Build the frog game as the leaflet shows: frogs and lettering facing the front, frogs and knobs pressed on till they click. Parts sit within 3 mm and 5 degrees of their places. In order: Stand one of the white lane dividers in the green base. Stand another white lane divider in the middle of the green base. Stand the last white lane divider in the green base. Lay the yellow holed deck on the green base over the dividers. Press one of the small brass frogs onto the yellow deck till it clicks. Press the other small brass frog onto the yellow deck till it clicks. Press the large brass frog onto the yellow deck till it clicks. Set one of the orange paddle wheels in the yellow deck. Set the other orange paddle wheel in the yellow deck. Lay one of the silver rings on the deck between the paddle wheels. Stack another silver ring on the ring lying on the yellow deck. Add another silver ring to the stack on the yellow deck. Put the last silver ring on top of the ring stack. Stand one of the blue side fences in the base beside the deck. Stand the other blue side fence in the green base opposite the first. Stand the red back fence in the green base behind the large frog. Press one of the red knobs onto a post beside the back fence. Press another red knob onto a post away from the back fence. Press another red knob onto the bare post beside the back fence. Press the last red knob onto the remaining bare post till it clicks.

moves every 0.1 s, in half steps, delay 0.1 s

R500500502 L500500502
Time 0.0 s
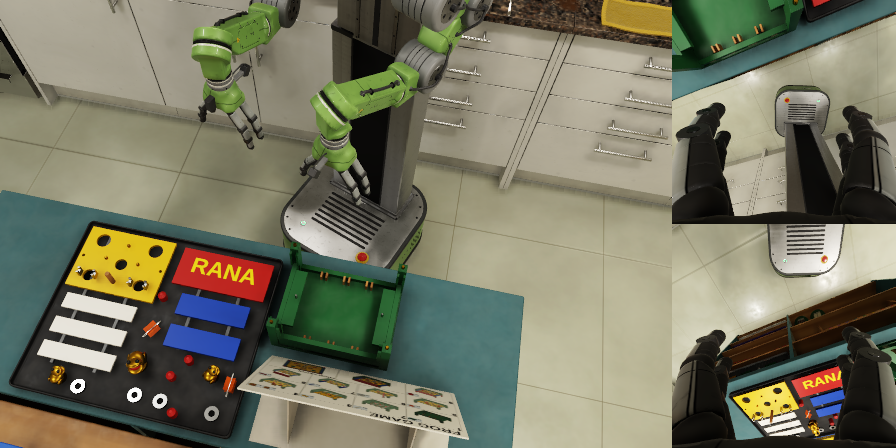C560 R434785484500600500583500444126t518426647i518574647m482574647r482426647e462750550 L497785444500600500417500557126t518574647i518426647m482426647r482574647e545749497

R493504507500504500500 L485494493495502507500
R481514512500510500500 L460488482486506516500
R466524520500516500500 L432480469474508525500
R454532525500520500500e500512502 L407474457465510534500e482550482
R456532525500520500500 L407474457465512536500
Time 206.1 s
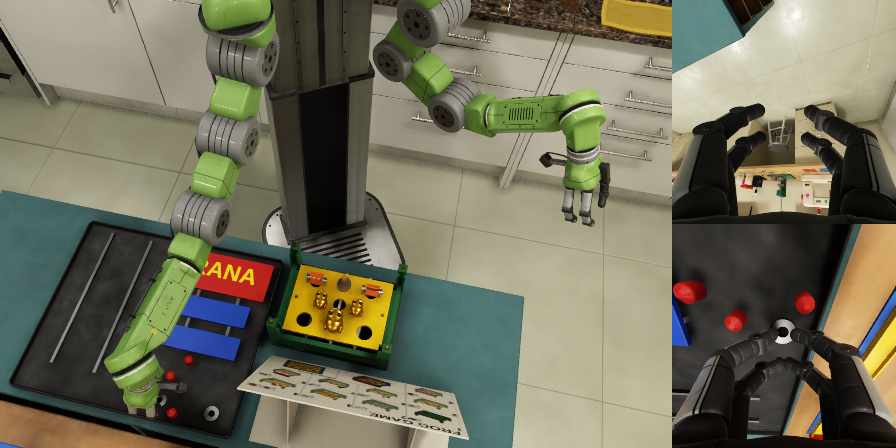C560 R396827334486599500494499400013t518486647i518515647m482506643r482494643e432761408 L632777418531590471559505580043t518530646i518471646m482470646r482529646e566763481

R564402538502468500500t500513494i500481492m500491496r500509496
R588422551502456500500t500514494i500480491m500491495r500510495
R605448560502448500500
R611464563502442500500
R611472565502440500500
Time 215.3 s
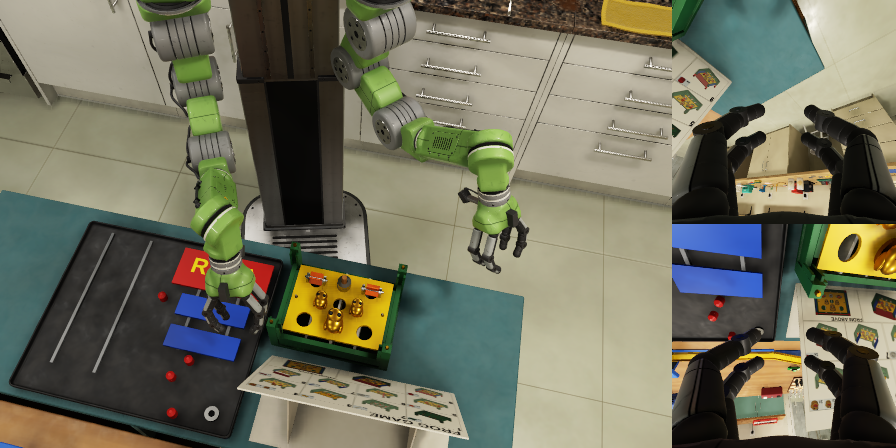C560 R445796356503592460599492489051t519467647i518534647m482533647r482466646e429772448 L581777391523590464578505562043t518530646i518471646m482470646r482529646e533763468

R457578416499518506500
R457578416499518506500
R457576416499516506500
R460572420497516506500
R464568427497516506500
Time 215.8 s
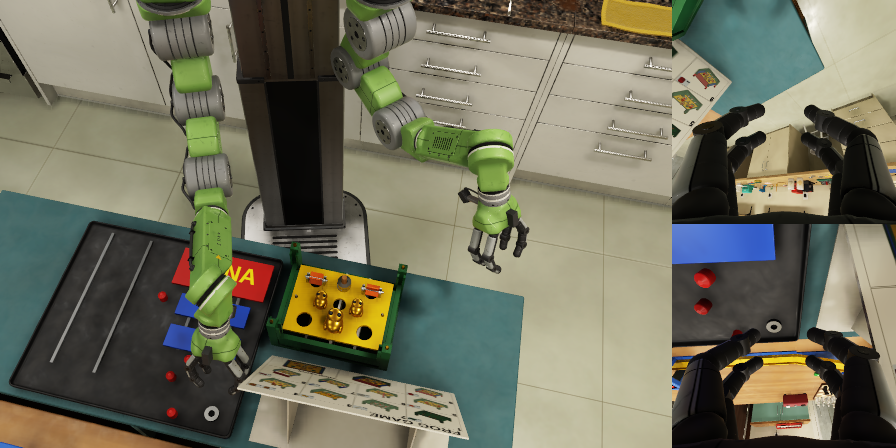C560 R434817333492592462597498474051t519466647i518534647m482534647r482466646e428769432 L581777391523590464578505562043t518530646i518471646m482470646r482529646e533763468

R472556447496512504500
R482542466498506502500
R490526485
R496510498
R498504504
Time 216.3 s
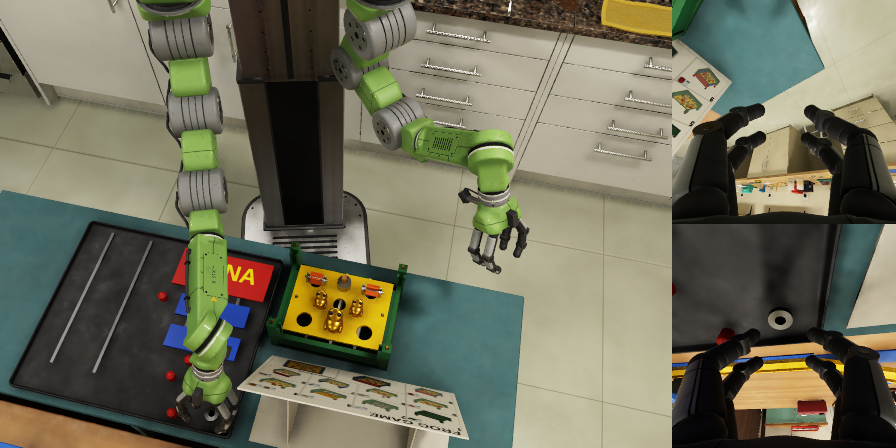C560 R428829323486592462594500467051t519466647i518534647m482534647r482466646e428765423 L581777391523590464578505562043t518530646i518471646m482470646r482529646e533763468

R500502502
hold
hold
hold
hold
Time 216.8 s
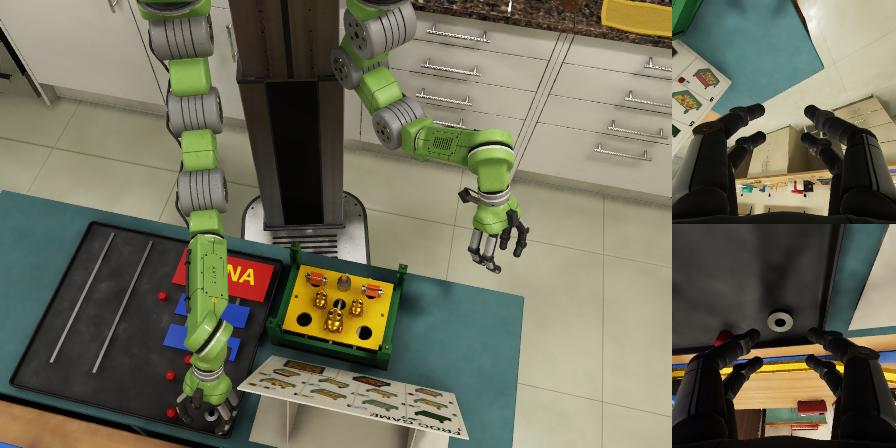C560 R428829323486591462594500467051t519466647i518534647m482534647r482466646e428765423 L581777391523590464578505562043t518530646i518471646m482470646r482529646e533763468

hold
hold
R498498504
hold
R498498502
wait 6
R494508505t500506500i500494500m500494500r500505500
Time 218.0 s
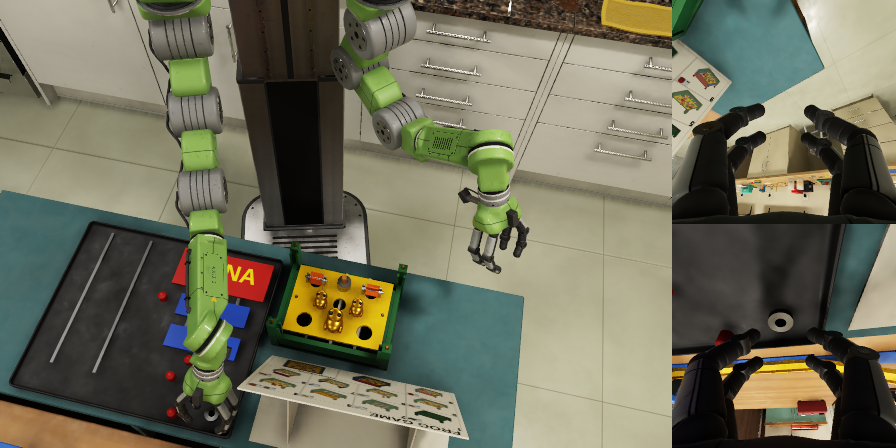C560 R428829323486591462594500467051t519466647i518534647m482534647r482466646e428765423 L581777391523590464578505562043t518530646i518471646m482470646r482529646e533763468

R492516505498502500500t500512500i500489500m500489500r500511500
R494516505t500512500i500488500m500488500r500512500
R498510502t500513500i500488500m500488500r500512500
R498506502t500513500i500488500m500488500r500511500
R498506502t500506500i500489500m500488500r500511500
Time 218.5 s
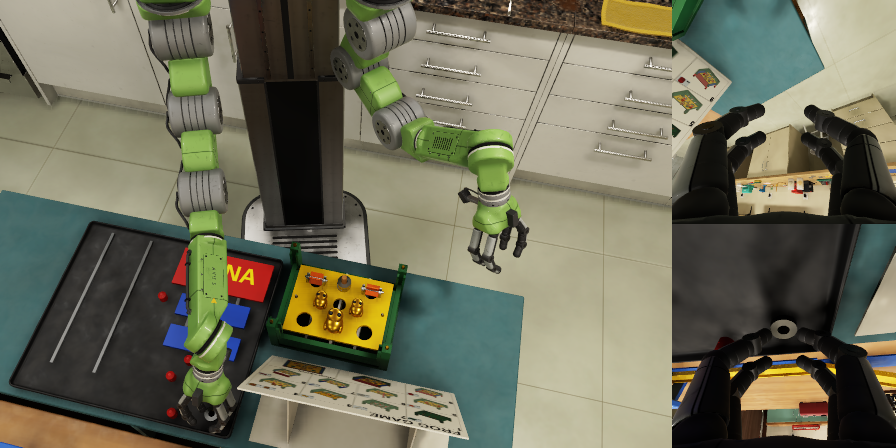C560 R427833323486591461594500466019t519484647i518519647m482519647r482481646e428766424 L581777391523590464578505562043t518530646i518471646m482470646r482529646e533763468

R500504502t500506500i500495500m500495500r500505500
Rt500502499i500499499m500495499r500505500
R498506504t500505498i500494498m500496498r500503499
Rt500510496i500486495m500489495r500510496
Rt500515493i500479491m500483492r500516492
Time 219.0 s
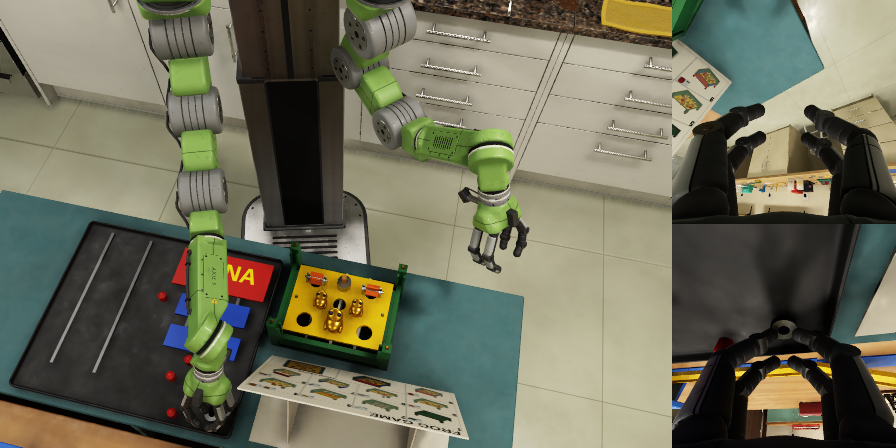C560 R428833323486591461594500466015t518486647i518517647m482509645r482490645e428766423 L581777391523590464578505562043t518530646i518471646m482470646r482529646e533763468

Ri500477490m500485493r500515492
Rr500511494
R498500504
R498476504r500511495
R498446502
R500410502t500514494i500480492m500491496r500509496
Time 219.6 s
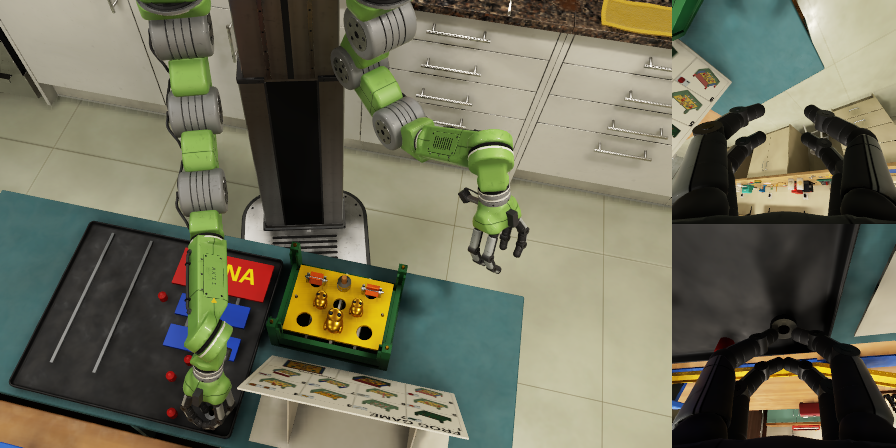C560 R428830323486591461594500466013t518487647i518516647m482505643r482493643e428766424 L581777391523591464578505562043t518530646i518471646m482470646r482529646e533763468

R503390506500498500500t500515494i500479491m500489495r500511495
R507378511
R514376517502496500500
R529380527500494500500t500515493i500478490
R543394542500490500500
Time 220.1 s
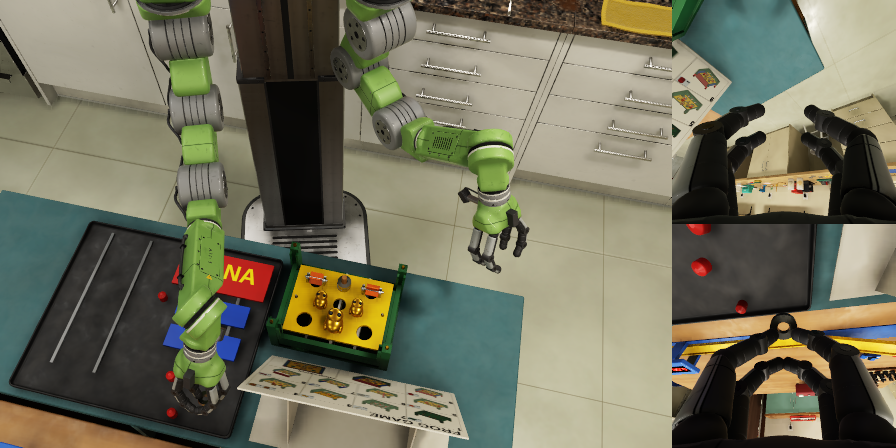C560 R430800326487591461595500469013t518487647i518516647m482504643r482493644e429760426 L581777391523590464578505562043t518530646i518471646m482470646r482529646e533763468

R563426564502484500500
R581458580502480500500
R589478587502478500500
R591482587502478500500
R591484587502478500500
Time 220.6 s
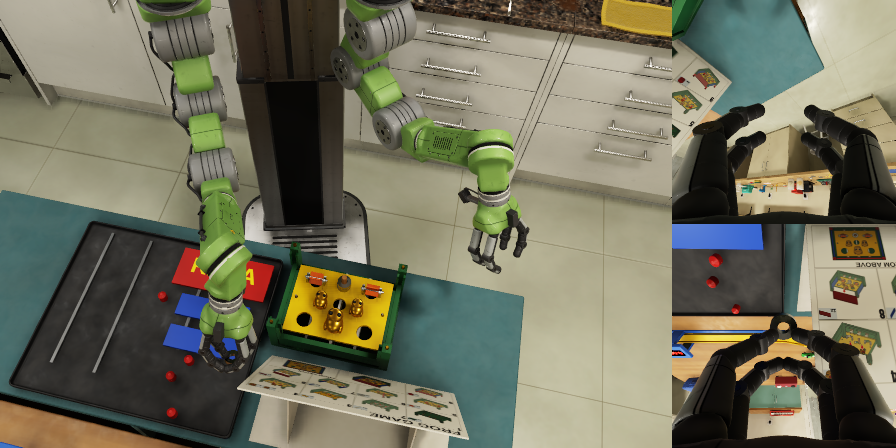C560 R450786344494591459599500485013t518487647i518516647m482504643r482493644e435763438 L582777391523591464578505562043t518530646i518471646m482470646r482529646e533763468

R589486587502478500500
R590484589500478500500
R590484589500478500500
R590484589502478500500
R591484587502476500500
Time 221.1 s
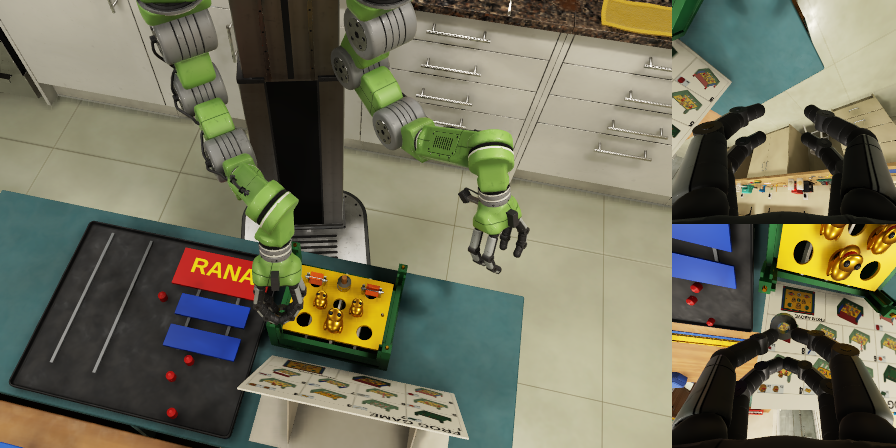C560 R474782367502591458600500504013t518487647i518516647m482504643r482493644e442766451 L582777391523591464578505562043t518530646i518471646m482470646r482529646e533763468

R591484587502476500500
R587490587502478500500
R581518580502480500500e510498541 Le500502498
R567550567500482500500
R545582546500488498500
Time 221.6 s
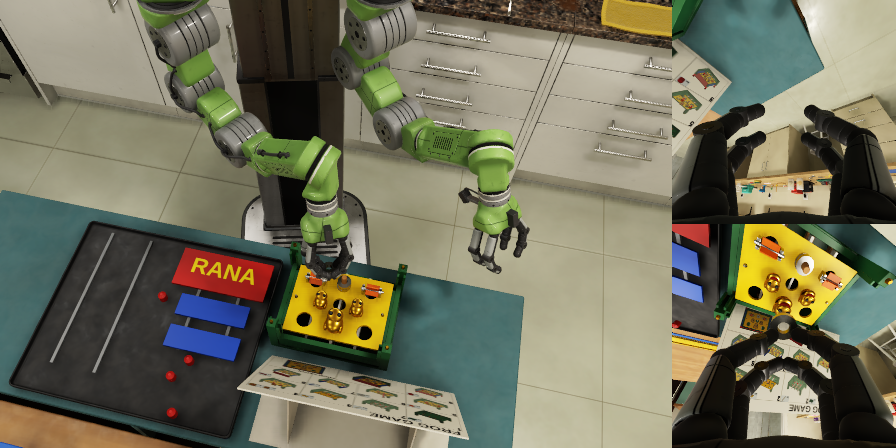C560 R498782388509591460597501524013t518487647i518516647m482504643r482493644e446766461 L582777391523590464578505562043t518530646i518471646m482470646r482529646e533763467

R521600526502494498500
R507588511
R500564504
R498536502
R496514502t500510496i500484494m500495498r500506498
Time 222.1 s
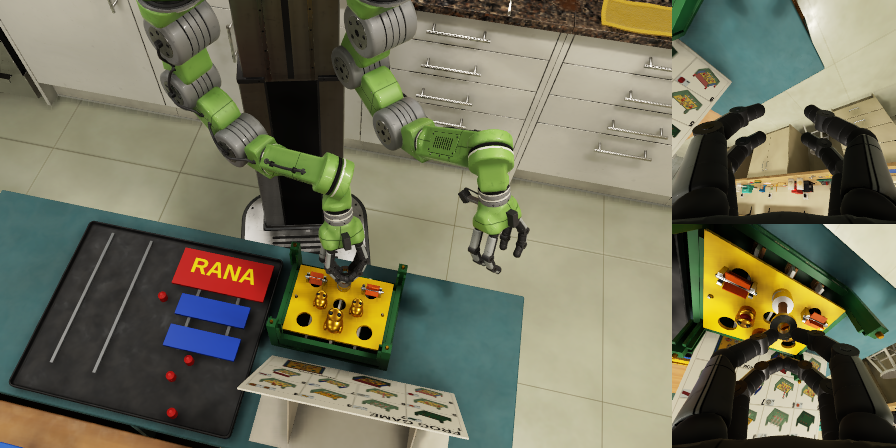C560 R503804393511591461596500528013t518487647i518516647m482504643r482493644e443776466 L582777391523591464578505562043t518530646i518471646m482470646r482529646e533764467

R498504502t500507497i500489496m500500501r500501500
R498502502m500499500
Rm500499499
hold
hold
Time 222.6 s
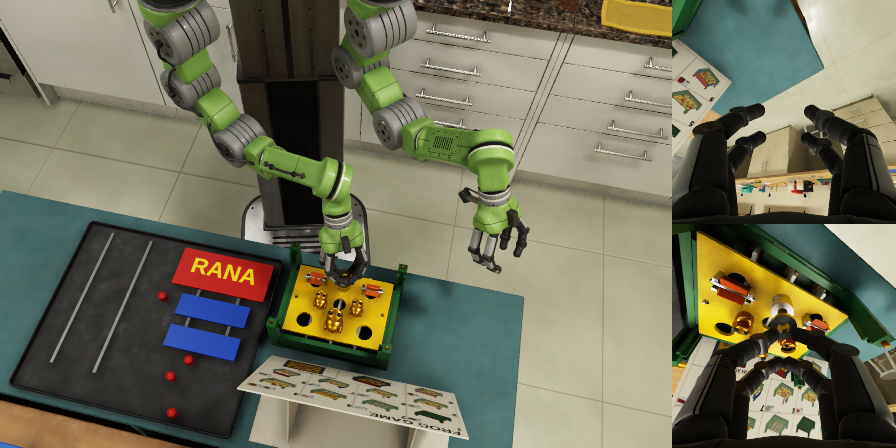C560 R503805393512591461596500528013t518487647i518516647m482506644r482492644e442776466 L582777391523590464578505562043t518530646i518471646m482470646r482529646e533764467

hold
R500498496511500507500
R501498492522500514500
R503498488526500515500i500488495m500498499r500503498
R503502490526500513500i500489496r500502499
R502500496515500509500
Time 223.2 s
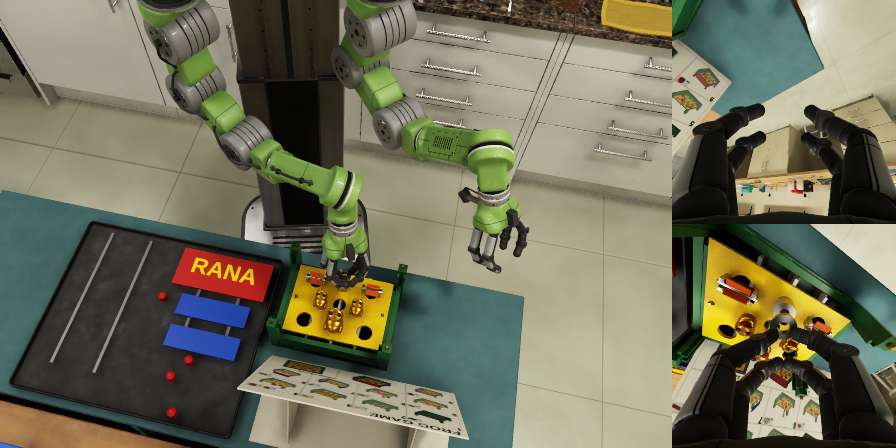C560 R503806391503597475596504529013t518487647i518516647m482506644r482492644e450769457 L582777391523590464578505562043t518530646i518471646m482470646r482529646e533764467

R498500500
R496500504
R496500504500500498500
hold
hold
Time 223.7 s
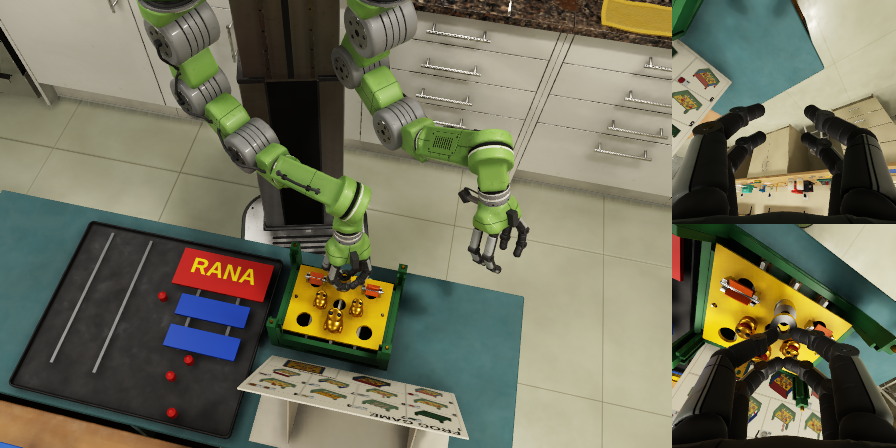C560 R503806391501598480596505529013t518487647i518516647m482506644r482492644e451768456 L581777391523590464578505562043t518530646i518471646m482470646r482529646e533764468

hold
hold
R498502498516500498500
R497506494532500497500
R497510494524500498500i500488496r500503499
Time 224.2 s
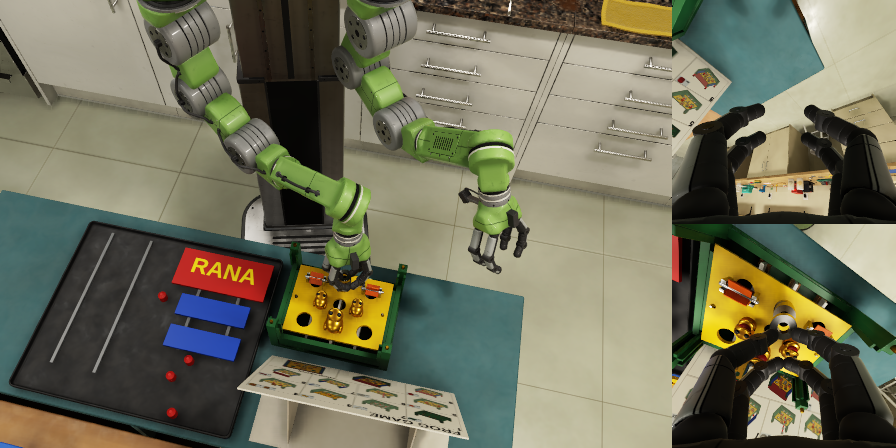C560 R504807391502599487596502529013t518487647i518516647m482506644r482492644e452765451 L582777391523590464578505562043t518530646i518471646m482470646r482529646e533764467

R498514498i500489496r500502499
R498514502502500500500
R498512504
R498508502
R498502502
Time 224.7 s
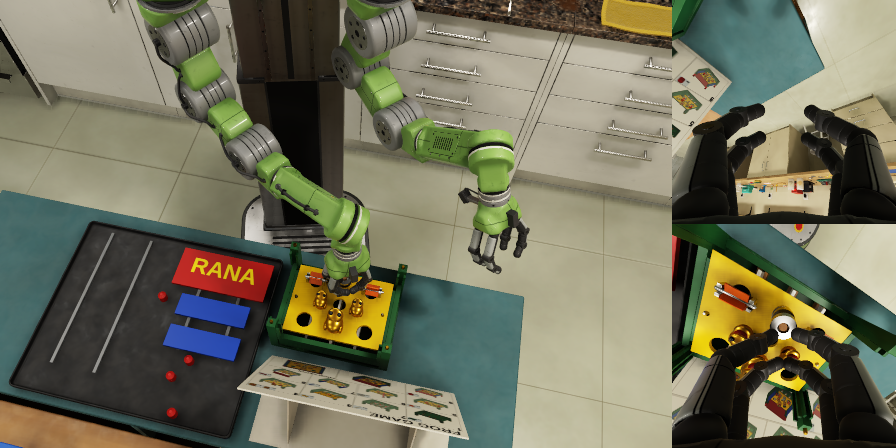C560 R504811391502600496596499529013t518487647i518516647m482506644r482492644e452766450 L582777391523590464578505562043t518530646i518471646m482470646r482529646e533764468

hold
hold
hold
R498504502t500507497i500490496m500499500r500501499
R498510502t500499499i500497498m500507502r500494501
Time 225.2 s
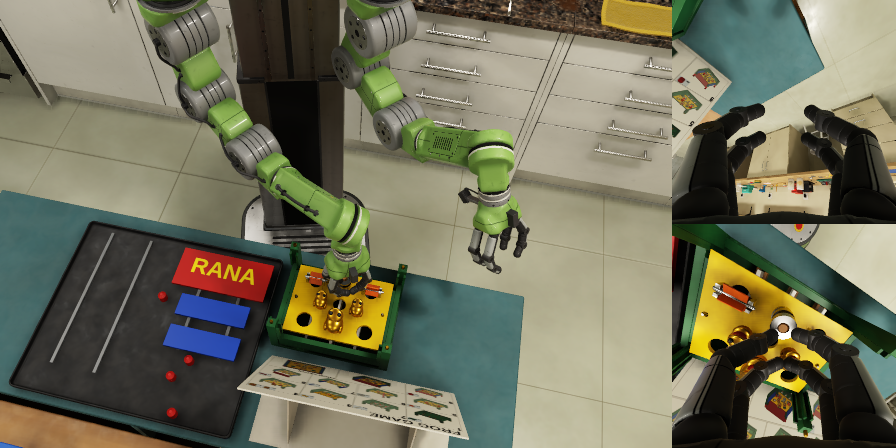C560 R504811391502600495596499529013t518487647i518516647m482506644r482492644e452766450 L582777391523590464578505562043t518530646i518471646m482470646r482529646e533764467

R498512502t500486500i500511499m500521503r500481502
R498510500t500477500i500520500m500529503r500473503
Rt500479500i500521500m500525501r500476501
R496494502i500514500r500485500
R494466503500498500500
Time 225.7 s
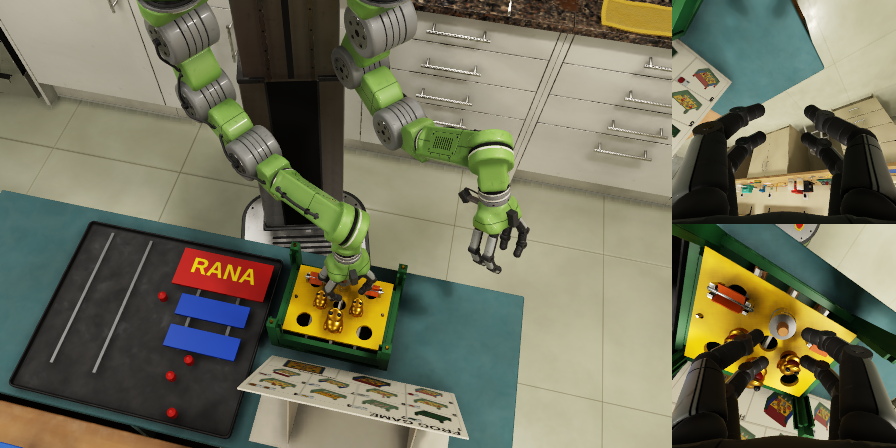C560 R504813390502600495596499529052t518465647i518533647m482533647r482467647e452767450 L582777391523590464578505562043t518530646i518471646m482470646r482529646e533764467

R482444500500492500500r500498500
R443448496500476502500
R400468490500458502500
R376498487502446502500
R368520485502442504500
